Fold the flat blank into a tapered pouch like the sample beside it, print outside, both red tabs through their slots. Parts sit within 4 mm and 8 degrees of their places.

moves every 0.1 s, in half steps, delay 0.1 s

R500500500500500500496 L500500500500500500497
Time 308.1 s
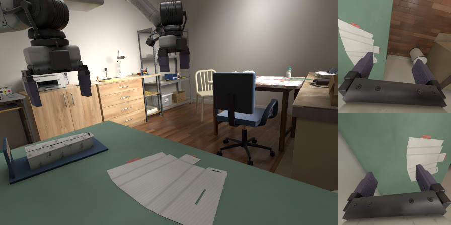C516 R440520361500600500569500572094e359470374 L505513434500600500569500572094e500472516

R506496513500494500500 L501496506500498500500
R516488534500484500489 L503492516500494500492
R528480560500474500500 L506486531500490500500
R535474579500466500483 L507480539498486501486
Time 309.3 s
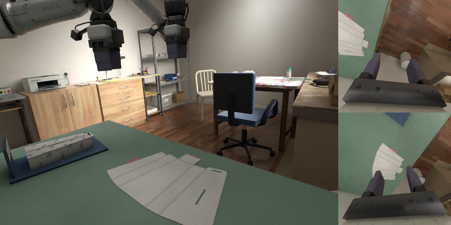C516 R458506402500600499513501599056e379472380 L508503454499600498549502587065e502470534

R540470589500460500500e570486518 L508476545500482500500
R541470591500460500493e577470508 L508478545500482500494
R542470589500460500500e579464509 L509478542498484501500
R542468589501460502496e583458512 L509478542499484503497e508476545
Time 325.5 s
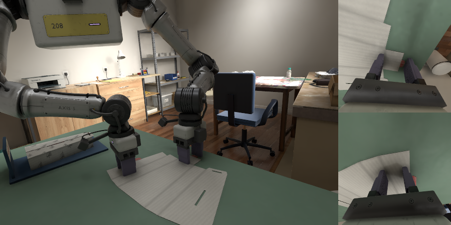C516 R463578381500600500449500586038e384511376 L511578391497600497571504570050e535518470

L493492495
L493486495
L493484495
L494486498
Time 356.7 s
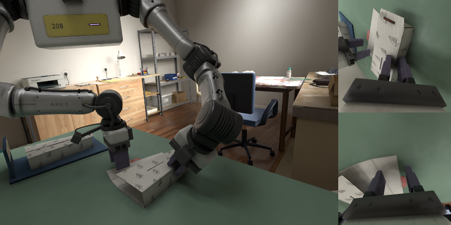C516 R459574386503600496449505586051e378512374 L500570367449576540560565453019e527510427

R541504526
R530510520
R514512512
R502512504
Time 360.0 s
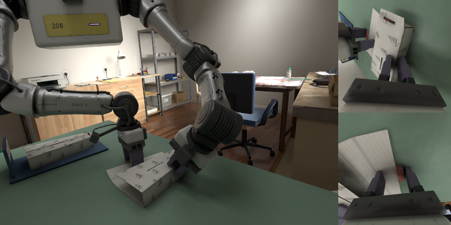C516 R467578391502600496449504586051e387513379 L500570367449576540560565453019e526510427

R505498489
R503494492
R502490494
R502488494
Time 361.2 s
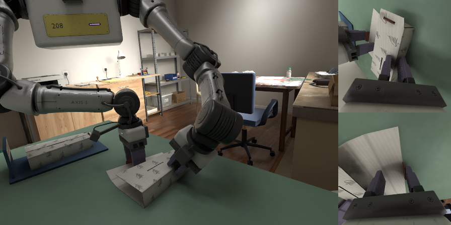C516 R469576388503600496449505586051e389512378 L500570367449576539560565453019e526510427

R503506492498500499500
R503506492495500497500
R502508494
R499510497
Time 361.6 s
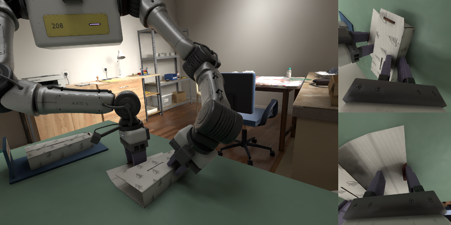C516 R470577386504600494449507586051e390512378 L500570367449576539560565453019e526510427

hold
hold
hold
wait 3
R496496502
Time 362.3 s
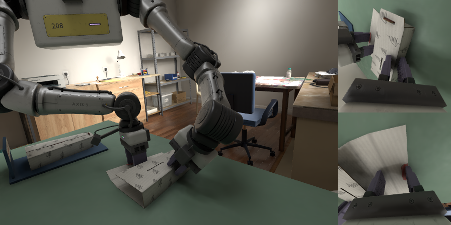C516 R470578386504600494449507586051e390512378 L500570367449576540560565453019e526510427

R494488505
R493482510502500501500
R492482512503500502500
R483490510
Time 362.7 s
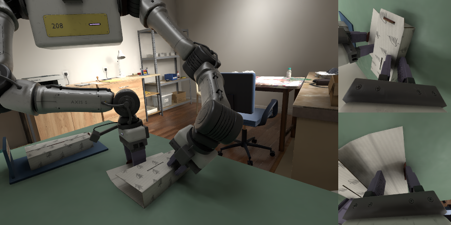C516 R470575387504600495449506586051e389511378 L500570367449576540560565453019e526510427

R473500503502500501500
R464508492502500501500
R458512480
R450514473
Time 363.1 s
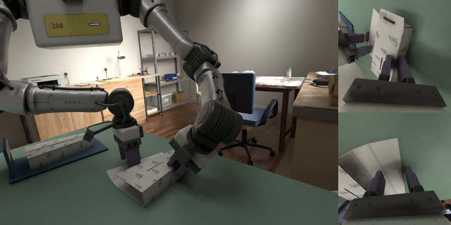C516 R464575386503600496449505586051e385512376 L500570367449576540560565453019e526510427

R453512473
R470512484
R489512495
R498512503
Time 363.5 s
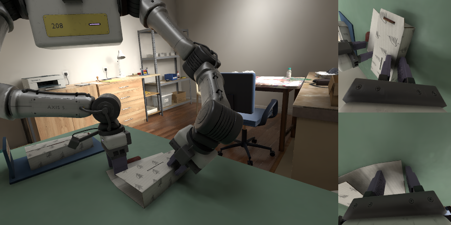C516 R457577382503600496449505586051e377512374 L500570367449576540560565453019e526510427

R501508503
hold
hold
hold
R500504500
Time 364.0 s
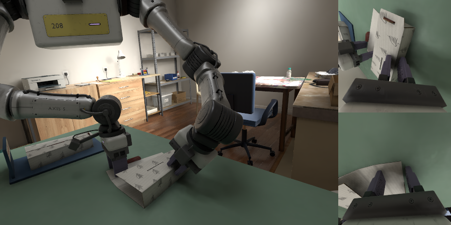C516 R457578382502600496449504586051e377512374 L500570367449576540560565453019e526510427

R505502496
R508502491
R512502486
R510500490
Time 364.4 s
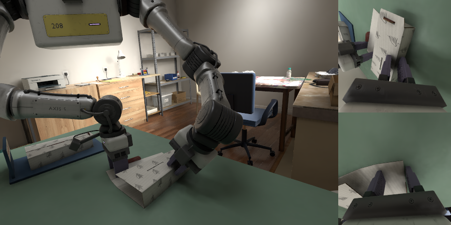C516 R458578381502600497449504586051e378512374 L500570367449576540560565453019e526510427

R506498492
R503494495
R502490497
R498494503
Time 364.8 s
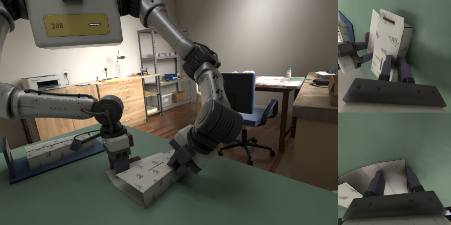C516 R459578380502600497448504586051e379511374 L500570367449576539560565453019e527510427

R492500509
R492508509
R495510504
R502506497
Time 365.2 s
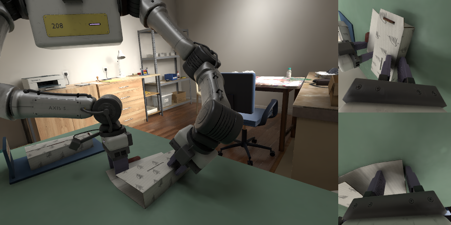C516 R458578381503600496449505586051e378512374 L500570367449576539560565453019e527510427

R506502492
R506498492e510492492
R503492495
R503486495
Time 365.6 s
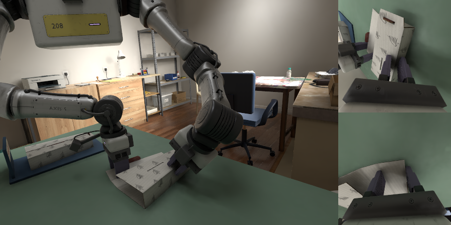C516 R459578380502600497449504586051e379511374 L500570367449576539560565453019e526510427

R503484495
R505482493
R507478493498498499500
R510476490
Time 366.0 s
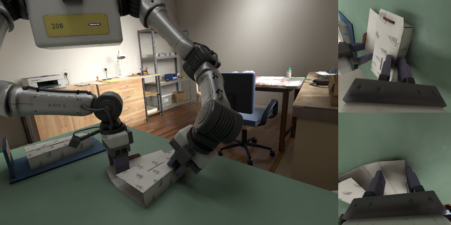C516 R459575379502600497448504586052e379510373 L500570367449576539560564453019e527510427

R511476488498496499500
R511478488497496498500
R511482488495496497500
R507488493496496495500
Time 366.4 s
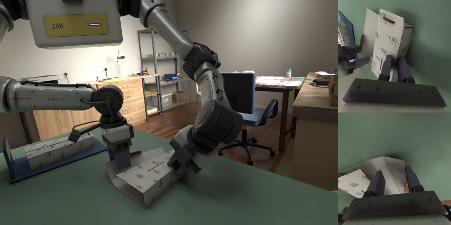C516 R461570378502600496445505584051e380508371 L500570367449576539560564453019e527510427

R505494496
hold
hold
hold
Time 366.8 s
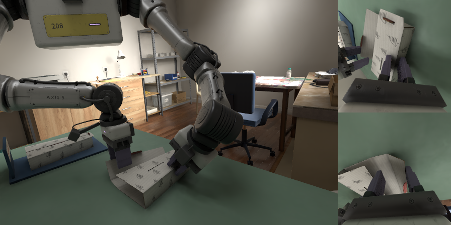C516 R461569377504600495444507583051e380507370 L500570367449576539560565453019e527510427

R502496497488496492493
R503496492479490485500
R506498487472490481500
R510502485472492481500
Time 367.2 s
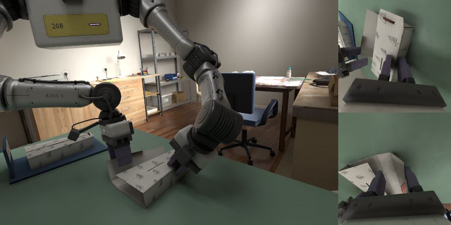C516 R462569376511598486442518579045e378507370 L500570367449576539560565453019e527510427

R515504486473492479500
R514506487476494481500
R511500488481496485500
R507494490490498490500
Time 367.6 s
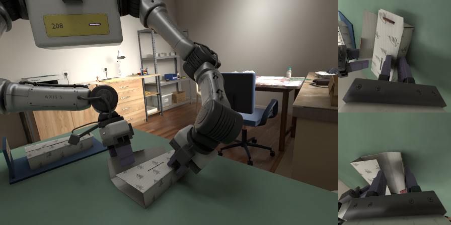C516 R465569373525592469442540571044e376508370 L500570367449576539560565453019e527510427

R508488488
R508486488498500499500
R509484487
R509484487503500502500
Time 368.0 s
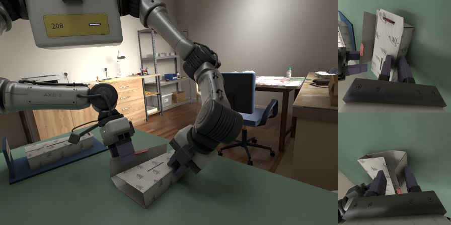C516 R467567370528590466443544570044e376507369 L500570367449576539560565453019e527510427

R511484484507500505500
R511486484505500506500
R514488483505500506500
R515490481508500506500
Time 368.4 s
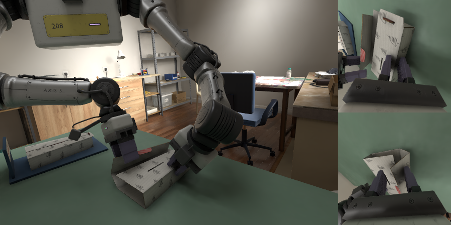C516 R469563367525592469442539571044e378505368 L500570367449576539560565453019e527510427

R516494480508500506500
R515498481508500506500
R515502481507500507500
R514504483507500507500
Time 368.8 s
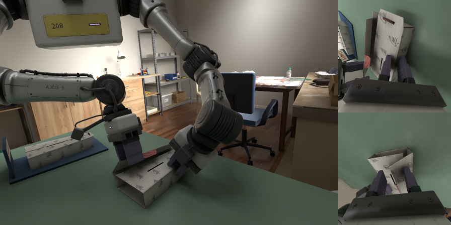C516 R473562362521595475440533573044e383502367 L500570367449576539560565453019e527510427

R511508488508500506500
R507510493510500507500
R502510497510500507500
R500510500507500507500
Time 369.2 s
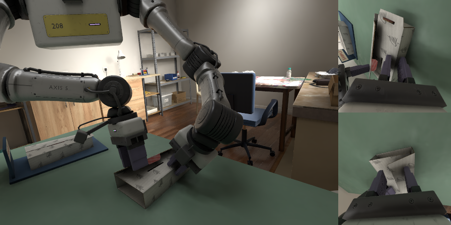C516 R476563360516597481439525575044e388501367 L500570367449576539560565453019e527510427

hold
R497506501503500502500
hold
hold
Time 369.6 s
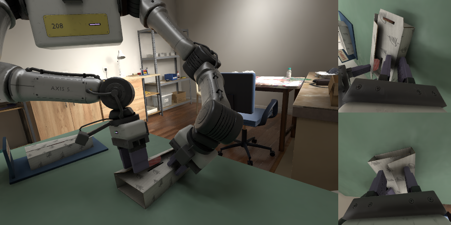C516 R476564359513598484438521576044e390501368 L500570367449576539560565453019e527510427

hold
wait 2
R498502499502500501500
R501502496
R501504496502500504500
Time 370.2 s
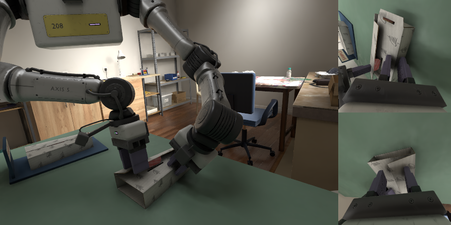C516 R476564359513598485438520576044e390501368 L500570367449576539560565453019e527510427

R500504500504500505500
R500506500
R500506500503500502500
R501508498503500502500
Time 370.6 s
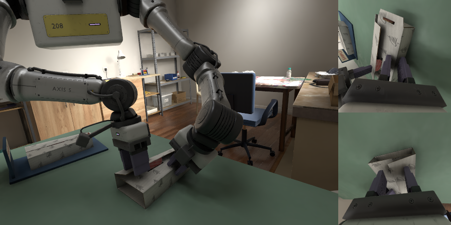C516 R476565358511599487438517576044e392500368 L500570367449576539560565453019e527510427

R501508498503500502500
R500506500503500502500
R497504501
hold
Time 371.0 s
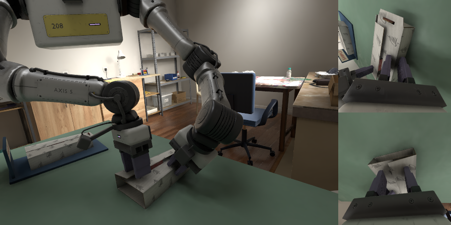C516 R477566358509599489438514577044e393500369 L500570367449576539560565453019e526510427

hold
hold
R497506501505500503500
R499508502509500508500
R499508502509500508500
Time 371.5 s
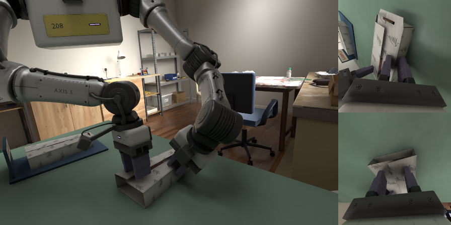C516 R477567357507599491437511577044e394500369 L500570367449576539560565453019e527510427

R499506502507500505500
R499508502505500503500
hold
R498506503
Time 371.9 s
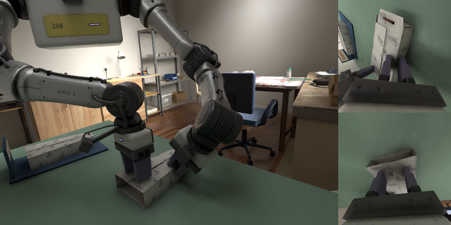C516 R477567357503600496437505577044e397500370 L500570367449576539560565453019e526510427

hold
hold
R498492503 L502498501499498497506
R495478507498500499507e490488486 L508486496498498496518
R490462510497500498500 L515468489494498491500
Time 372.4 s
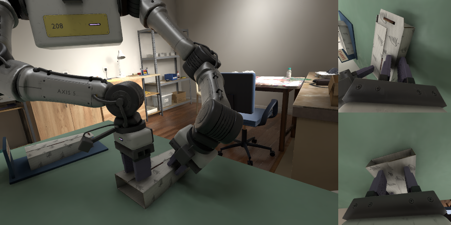C516 R476566358503600496437505578044e397499370 L500569367449577539561564454018e527510427

R488454514495500497514 L520452482489498488526
R485454519496500495500 L522446481487498484500
R481458524496500495507 L520448485486500481520
R480458522495500497500 L520450485486500481500
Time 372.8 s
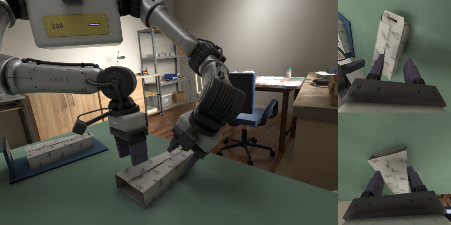C516 R474557361506600493437509577062e392497366 L504560364456584533567555450053e531507429

R482458522495500497504 L519452484487500484511
R486464520497500498500 L518456488489500485500
R489472516498500499500 L514464490490500486500
R490482510498500499500 L509476494494500491500
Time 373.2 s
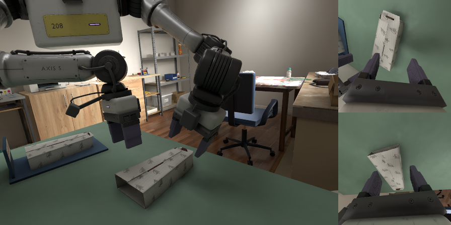C516 R470549365508599490438513577069e386495363 L508550361467591525573541445068e537503430

R494488505 L505488496496500495500
L504494498
L501498498
hold
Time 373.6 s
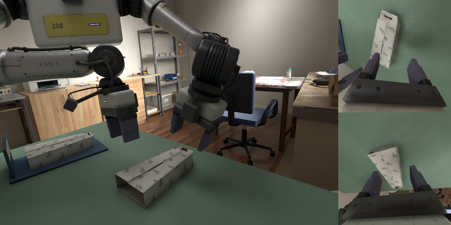C516 R469547367509599489438514577069e384495362 L509548361470593522574537444068e538501430

hold
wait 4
R503500499
hold
hold
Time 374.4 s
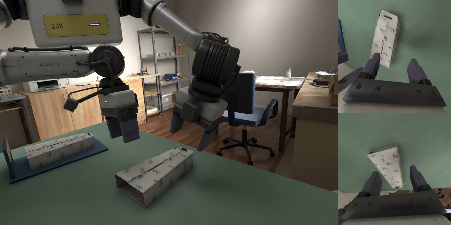C516 R470547366509599489438514577069e385495362 L509548361470593522574537444068e538501430

hold
hold
hold
hold
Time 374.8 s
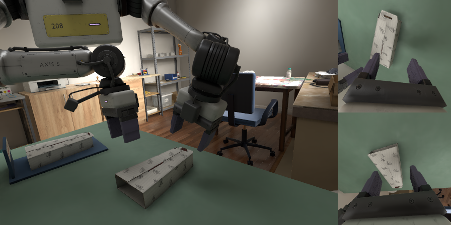C516 R470547366509599489438514577069e385495362 L509548361470593522574537444068e538501430

hold
hold
hold
hold
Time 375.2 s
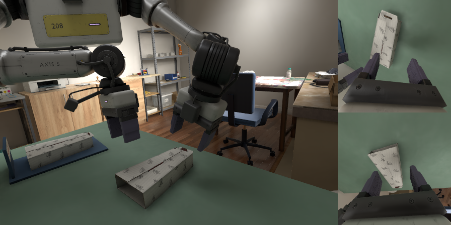C516 R470547366509599489438514577069e385495362 L509548361470593522574537444068e538501430

done
